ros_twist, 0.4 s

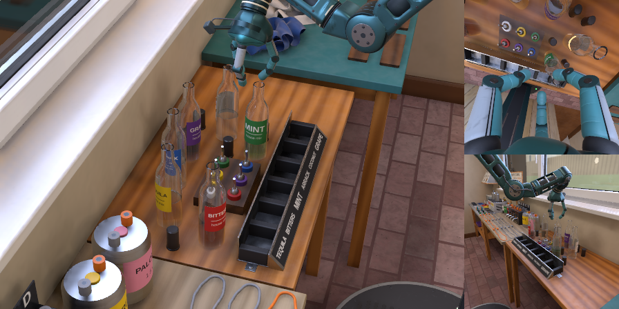R 530 -18 269, 0 0 -100, -13 -99 0, 44, tips 0 -30 153, 26 15 152, -26 15 152. Base. Camera 84 1414 1174, 25 -76 -60, -94 -34 3

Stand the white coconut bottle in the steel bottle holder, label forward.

twist: {linear: {x: 0.000, y: 0.000, z: 0.000}, angular: {x: 0.00, y: 0.00, z: 0.00}}
gripper: {position: 0.044}
thumb: {thumb_x: 0.000, thumb_y: 0.000, thumb_z: 0.000}
index: {index_x: 0.000, index_y: 0.000, index_z: 0.000}
middle: {middle_x: 0.000, middle_y: 0.000, middle_z: 0.000}
cmd_vel: {linear: {x: 0.213, y: -0.013}, angular: {z: -0.314}}
